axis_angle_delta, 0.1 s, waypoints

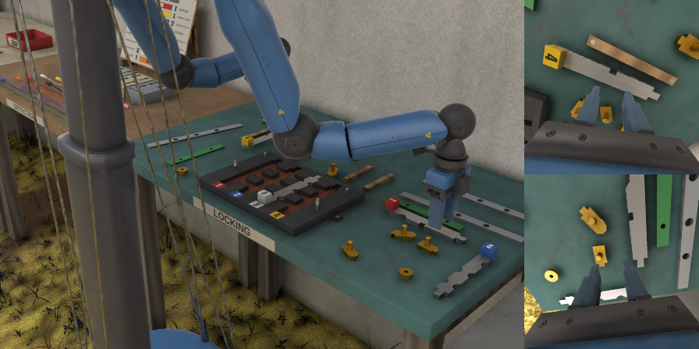R 377 -548 77, 1 1 -100, 100 0 1, 38. L 542 124 56, -1 0 -100, 97 25 0, 37. Base. Camera -714 -1145 769, 61 65 -44, 73 -69 0

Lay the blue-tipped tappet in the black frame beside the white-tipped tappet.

right position: 3.4 -8.7 -1.0; rotation: -0.57 -0.66 -0.49 0.9
left position: -0.1 0.1 0.1; rotation: 0.19 -0.03 0.98 0.7
base: 0.1 0.0 0.0
